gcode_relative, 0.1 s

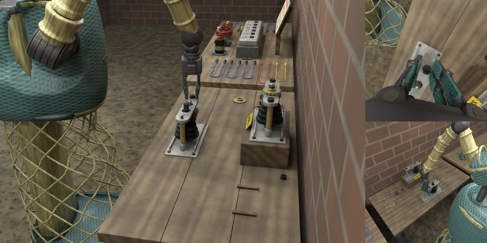R 559 -70 164, -1 0 -100, 100 3 -1, 28. Base. Camera 663 -1577 784, -8 89 -44, 100 8 -3

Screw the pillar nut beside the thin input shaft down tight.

G91 G1 X0.0 Y-0.4 Z-0.2 A0.3 B-0.1 C11.6 S28.1
